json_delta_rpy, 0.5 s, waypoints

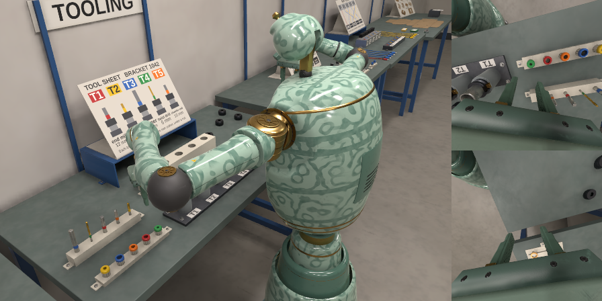R 371 -459 1068, 1 1 -100, 100 -4 1, 54. L 367 400 953, 0 -1 -100, 42 91 -1, 38. Base. Camera -358 976 1602, 53 -69 -48, -80 -59 -4

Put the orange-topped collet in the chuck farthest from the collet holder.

{"right": {"position": {"x": 0.1, "y": -0.1, "z": -0.1}}, "left": {"position": {"x": -7.2, "y": 111.9, "z": -56.4}, "rotation": {"roll": 0.4, "pitch": -0.4, "yaw": 23.9}}, "base": {"forward": -0.1, "left": 0.0, "turn_left": 0.0}}
